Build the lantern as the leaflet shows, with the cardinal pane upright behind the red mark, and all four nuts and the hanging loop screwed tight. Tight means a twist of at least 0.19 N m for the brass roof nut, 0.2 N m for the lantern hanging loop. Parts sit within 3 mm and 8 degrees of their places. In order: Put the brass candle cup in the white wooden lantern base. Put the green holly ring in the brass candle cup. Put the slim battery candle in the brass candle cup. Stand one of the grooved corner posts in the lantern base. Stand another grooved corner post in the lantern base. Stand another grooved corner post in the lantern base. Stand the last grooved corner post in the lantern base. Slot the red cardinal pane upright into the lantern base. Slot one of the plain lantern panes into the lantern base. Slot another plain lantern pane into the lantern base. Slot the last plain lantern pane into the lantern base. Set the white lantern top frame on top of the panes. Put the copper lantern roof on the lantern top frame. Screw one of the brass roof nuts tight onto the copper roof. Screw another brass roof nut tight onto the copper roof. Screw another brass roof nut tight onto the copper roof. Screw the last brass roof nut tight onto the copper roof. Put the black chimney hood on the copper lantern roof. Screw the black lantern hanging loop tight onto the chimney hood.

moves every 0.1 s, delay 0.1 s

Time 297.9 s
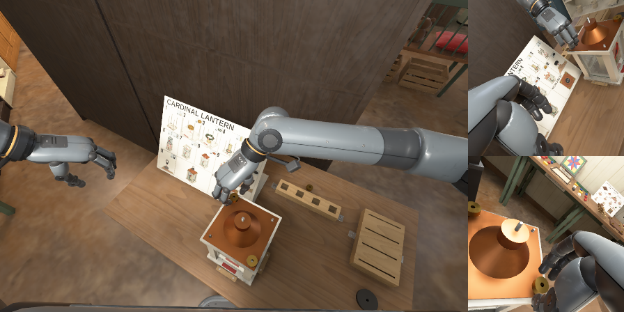C553 R500632318500600501430500429030t516524623i526569624m506570625r487540567e594569297 L418608317499600500412499452044t517484623i526423625m506423625r487460566e375530230 E501553

R499499500499448500500
R500499500500449499500
R500499500500450499500
R500500500500455499500e464494514
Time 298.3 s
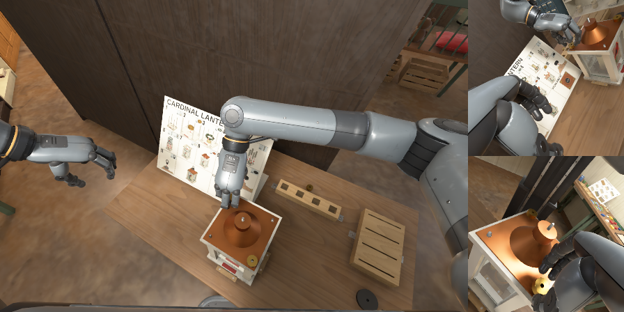C553 R500632318499600500497500400030t516524623i526569624m506570625r487540567e577569306 L418608317499600500412499452044t517484623i526423625m506423625r487460566e375530229 E501553

R499500500500463499500
R500499500500478499500
hold
R501500500
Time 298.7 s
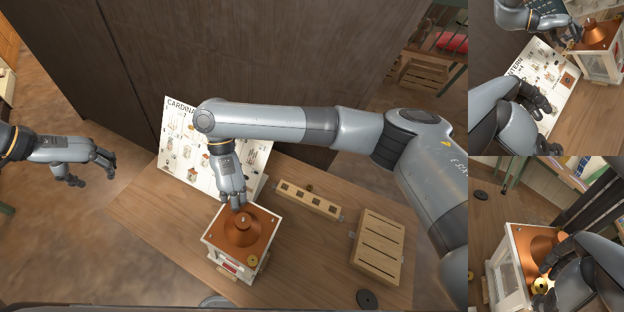C553 R500632318500600500524500403030t516524623i526569624m506570625r487540567e569568308 L418608317499600500412499452044t517484623i526423625m506423625r487460566e375530230 E501553

R500500499500500500500
R500500500
hold
R500502500t500504500i500496500m500495500
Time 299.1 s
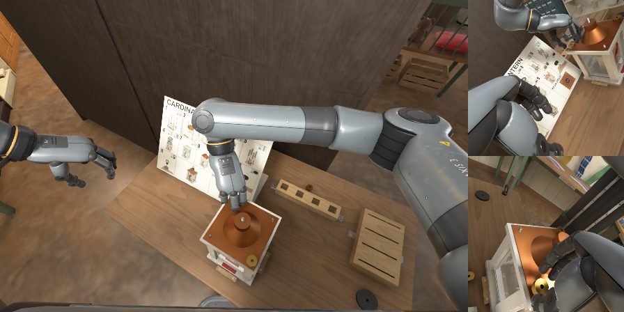C553 R500632318500600500524500403029t516524623i526569624m506570625r487540567e569568308 L418608317499600500412499452044t517484623i526423625m506423625r487460566e375530230 E501553

R500506499
R500507499500500501500m500495500
R500505500t500503500i500496500m500495500
R500502500500502500500t500503500i500496500m500495500
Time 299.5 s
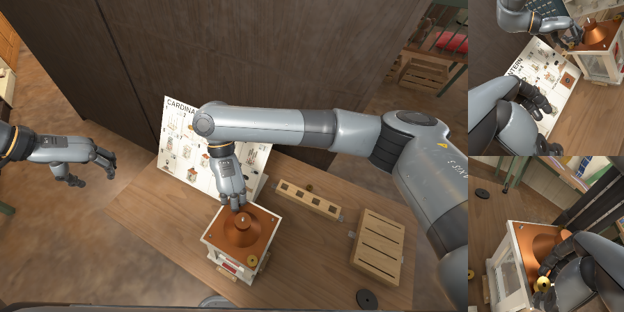C553 R500634318499600500524500403021t516527623i525565624m506565625r487540567e569569308 L418608317499600500412499452044t517484623i526423625m506423625r487460566e375530230 E501553

R500501499500503500500i500496500m500495500
R500500500500507500500t501501500i500500499m500499499
R500500500500513500500t501507498i500498499m500497498r500500498
R500501500500524500500t502514496i500495498m500495497r500500497
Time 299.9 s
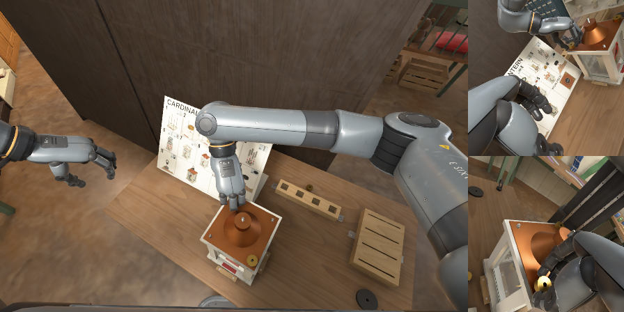C553 R500634318500600500508500400018t516528623i525564624m506562624r487540566e571570307 L418608317499600500412500452044t517484623i526423625m506423625r487460566e375530230 E501553

R501501500500539500500t502515496i499494499m500494498e530502490
R501500499500550500500i499493498m500493497r500500497
R501500499500553500500r500500497
R501501499500553501500e543501476
